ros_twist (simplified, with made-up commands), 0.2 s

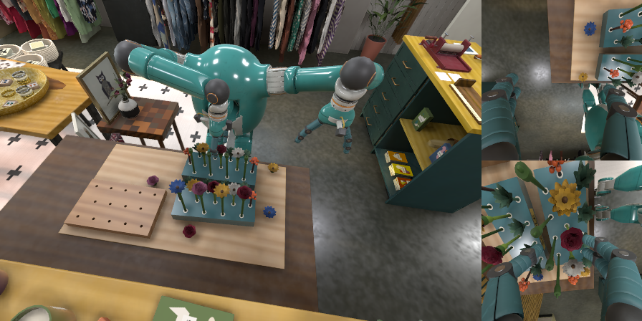R 415 58 206, 1 -1 -100, -100 5 -1, 60, tips 0 -38 145, 12 39 148, -12 39 148. L 425 395 324, 0 0 -100, 0 -100 0, 126, tips 0 75 145, 12 -74 147, -12 -74 147. Base. Camera 934 208 823, -61 -8 -79, -19 98 5

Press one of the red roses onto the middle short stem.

right_twist: {linear: {x: -0.054, y: 0.001, z: -0.037}, angular: {x: 0.00, y: 0.00, z: 0.00}}
right_gripper: {position: 0.058}
right_thumb: {thumb_x: 0.000, thumb_y: 0.000, thumb_z: 0.000}
right_index: {index_x: 0.000, index_y: 0.000, index_z: 0.000}
right_middle: {middle_x: 0.000, middle_y: -0.005, middle_z: -0.002}
left_twist: {linear: {x: 0.000, y: 0.000, z: 0.000}, angular: {x: 0.00, y: 0.00, z: 0.00}}
left_gripper: {position: 0.126}
left_thumb: {thumb_x: 0.000, thumb_y: 0.000, thumb_z: 0.000}
left_index: {index_x: 0.000, index_y: 0.000, index_z: 0.000}
left_middle: {middle_x: 0.000, middle_y: 0.000, middle_z: 0.000}
cmd_vel: {linear: {x: 0.000, y: 0.000}, angular: {z: 0.00}}
